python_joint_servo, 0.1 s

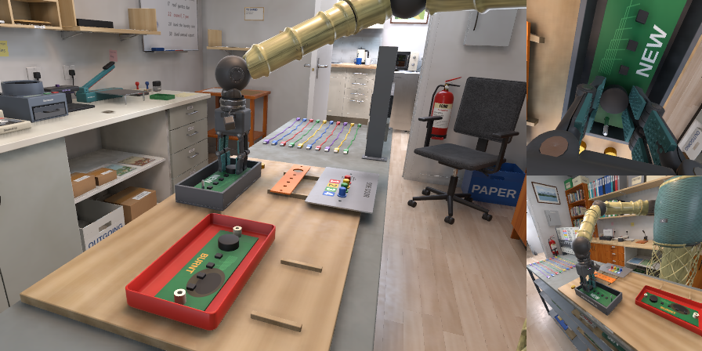R joints 93 16 62 74 101 64 -54, 858 -2 63, 0 0 -100, 95 33 0, 35. Torso joints 743. Camera 235 671 367, 57 -74 -34, -78 -62 3
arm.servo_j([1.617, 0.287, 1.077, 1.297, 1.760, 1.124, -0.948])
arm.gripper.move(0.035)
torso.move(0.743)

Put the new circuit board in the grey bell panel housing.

arm.servo_j([1.605, 0.283, 1.074, 1.289, 1.754, 1.112, -0.948])
arm.gripper.move(0.027)
